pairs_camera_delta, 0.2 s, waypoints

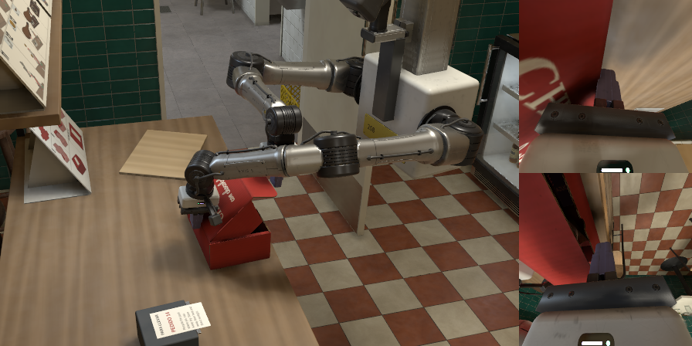R 43 19 1637, -10 87 48, 94 -8 33, 0. L -167 124 1618, -16 77 61, -94 6 -33, 0. Base. Camera 1022, 2 -86 -51

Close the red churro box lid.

R: position x=-24 y=-30 z=-29 rotation rx=-0.7 ry=-1.7 rz=+3.3 grip=+1 | L: position x=+1 y=+2 z=+2 rotation rx=+0.2 ry=-0.6 rz=+0.4 grip=+1 | base forward=+0 left=+0 turn_left=+0.0
